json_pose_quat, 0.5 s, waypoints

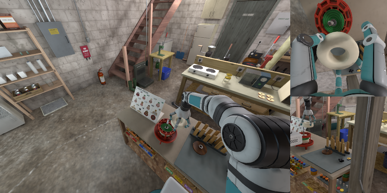R 527 330 304, 0 0 -100, 38 -93 0, 106, tips 0 -65 147, 90 -29 145, 34 47 147, -35 48 147, -89 -29 145. Base. Camera 7 244 954, 57 49 -66, 65 -76 0
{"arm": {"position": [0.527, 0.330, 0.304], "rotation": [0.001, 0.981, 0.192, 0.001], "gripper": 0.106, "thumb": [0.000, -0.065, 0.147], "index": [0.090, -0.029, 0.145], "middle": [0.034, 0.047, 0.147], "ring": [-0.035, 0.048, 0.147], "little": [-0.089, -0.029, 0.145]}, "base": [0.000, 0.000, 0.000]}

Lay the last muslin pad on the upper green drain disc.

{"arm": {"position": [0.523, 0.411, 0.292], "rotation": [0.001, 0.979, 0.205, 0.000], "gripper": 0.092, "thumb": [0.000, -0.052, 0.146], "index": [0.089, -0.029, 0.145], "middle": [0.026, 0.037, 0.146], "ring": [-0.027, 0.037, 0.146]}}
